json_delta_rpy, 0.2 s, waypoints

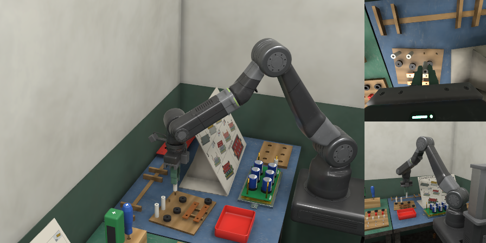R 571 234 888, 0 0 -100, 0 -100 0, 14. Base. Camera 108 1512 1766, 29 -85 -43, -94 -33 2

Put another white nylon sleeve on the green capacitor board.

{"arm": {"position": {"x": -42.6, "y": -11.1, "z": 30.3}, "rotation": {"roll": -0.1, "pitch": 0.2, "yaw": 0.0}, "grip": 0.00}, "base": {"forward": 0.1, "left": 0.0, "turn_left": 0.0}}
